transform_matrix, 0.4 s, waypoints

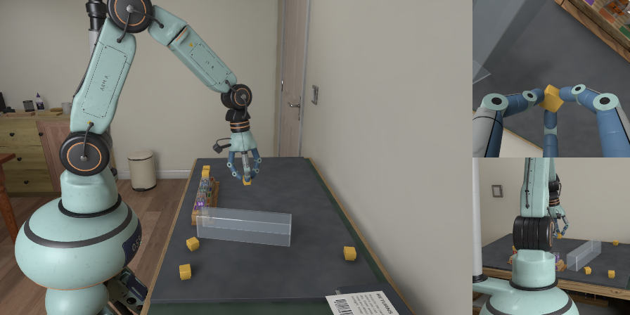R 410 94 136, 12 -9 -99, -7 99 -10, 23, tips 0 -18 144, 18 9 145, -18 9 145. Base. Camera 383 -762 529, -1 93 -36, 100 0 -2
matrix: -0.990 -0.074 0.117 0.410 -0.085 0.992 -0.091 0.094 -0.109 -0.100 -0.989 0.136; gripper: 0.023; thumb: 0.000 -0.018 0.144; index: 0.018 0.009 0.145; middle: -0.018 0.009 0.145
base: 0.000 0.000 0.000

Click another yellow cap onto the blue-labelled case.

matrix: -0.994 -0.017 0.105 0.300 -0.027 0.995 -0.096 0.161 -0.103 -0.098 -0.990 0.136; gripper: 0.008; thumb: 0.000 0.001 0.134; index: -0.009 -0.004 0.128; middle: 0.009 -0.005 0.128
